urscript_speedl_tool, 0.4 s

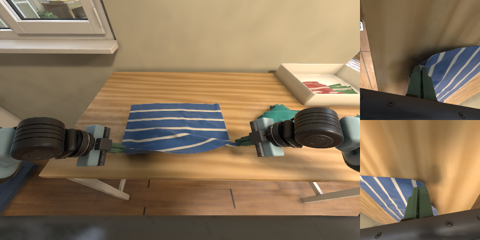R 223 398 223, -39 87 31, 3 35 -94, 2. L -211 398 197, 37 87 32, -4 -33 94, 2. Base. Head 0 50. Camera 1247, 0 77 64, 100 0 0

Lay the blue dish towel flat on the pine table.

speedl(in_tool([0.009, 0.060, 0.018, -0.05, 0.00, 0.01]), a=5) # right
rq_move(255) # right
speedl(in_tool([0.003, -0.060, 0.019, 0.06, -0.02, -0.03]), a=5) # left
rq_move(255) # left
set_base([0.000, 0.000, 0.000])
set_head([0.00, 0.00])
